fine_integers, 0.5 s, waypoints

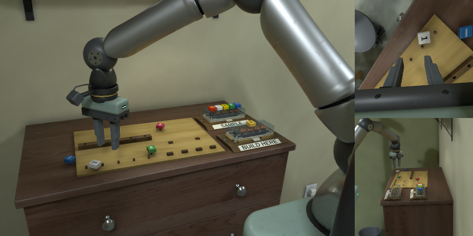R 403 436 80, 0 0 -100, 74 68 0, 36. Base. Camera -296 517 433, 86 -33 -38, -35 -94 2
40349,43589,8011,-12616,-28755,25,3561,0,0,0

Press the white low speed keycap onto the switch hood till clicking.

40030,47284,6439,-11744,-29109,-32,3561,0,1,0
